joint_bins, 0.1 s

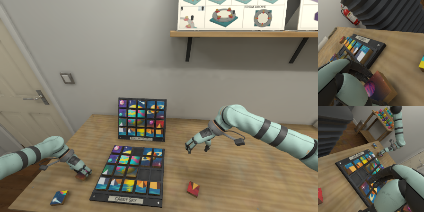R joints 58 58 -51 104 129 -82 -25, 416 -135 226, 0 1 -100, -15 99 1, 61, tips 13 2 105, 18 76 105, 3 76 106. L joints 34 71 -59 69 149 -84 -90, 371 429 33, 0 0 -100, 18 98 0, 45, tips 13 -10 105, 18 -68 105, 3 -68 105. Torso joints 364. Base. Head 4 32. Camera 97 8 664, 83 6 -56, 8 -100 0

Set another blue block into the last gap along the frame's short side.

125 124 126 125 131 122 116 195 128 128 128 128 128 128 128 128 128 129 132 129 141 125 134 137 96 128 128 128 128 128 128 128 128 128 128 128 128 128 128 128
